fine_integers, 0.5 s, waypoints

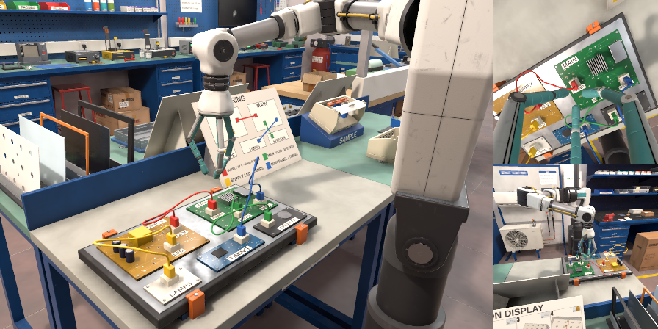R 477 -179 1011, 1 4 -100, -97 -24 -2, 26, tips 0 -20 199, 16 10 199, -17 10 200. Base. Camera 35 580 1377, 39 -84 -37, -90 -43 2
47655,-17940,101113,-24468,19094,177,2649,0,-2031,19895,1573,978,19879,-1727,1030,19962,0,0,0

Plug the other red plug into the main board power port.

46695,-18930,110376,-21831,17052,1999,2886,0,-2037,19905,1760,1022,19948,-1821,1020,19959,3,-2,3
